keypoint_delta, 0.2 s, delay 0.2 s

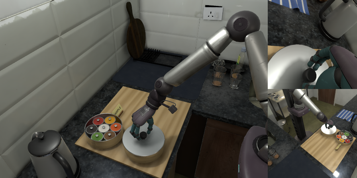R 6 736 631, 0 100 -3, -87 -1 -48, 37, tips 16 20 124, 24 73 126, 6 73 125, -10 43 56, -22 41 52. Base. Camera 834, -3 61 79, 100 5 0

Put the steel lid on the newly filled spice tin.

R503451499520500511479500488t500489500i499511500m500512500r500498506l501499506 B500500500
